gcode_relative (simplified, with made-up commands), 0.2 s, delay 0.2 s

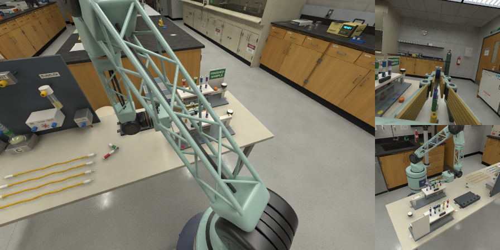R 530 -167 219, -17 -98 0, -98 17 0, 13. Base. Camera 50 170 682, 61 -35 -71, -50 -87 0

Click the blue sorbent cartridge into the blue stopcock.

G91 G1 X0.0 Y0.0 Z-5.1 A0.0 B0.0 C0.0 S0.5
